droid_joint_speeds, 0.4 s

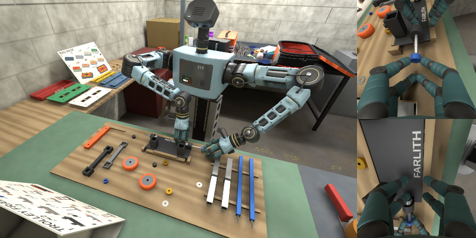R joints 99 5 -108 103 88 -67 -94, 371 79 57, 11 9 -99, -97 -21 -13, 24, tips 19 -20 131, 19 20 132, -19 20 131, -19 -20 131. L joints -22 107 -22 128 2 17 128, 363 213 40, 33 -72 -61, -94 -21 -26, 15, tips 18 13 131, 19 -17 131, -19 -7 130, -19 6 130. Torso joints 670. Base. Camera 940 383 652, -70 -41 -58, -52 86 3

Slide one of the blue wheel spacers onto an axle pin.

[0.00, 0.00, 0.00, 0.00, 0.00, 0.00, 0.00, 0.78, 0.000, 0.000, 0.000, 0.000, 0.000, 0.000, 0.000, 0.000, 0.000, 0.000, 0.000, 0.000, -0.15, -0.02, 0.17, 0.04, -0.02, -0.10, 0.06, 1.00, 0.000, 0.000, 0.000, 0.000, 0.000, 0.000, 0.000, 0.000, 0.000, 0.000, 0.000, 0.000, 0.000, 0.000, 0.000, 0.000]
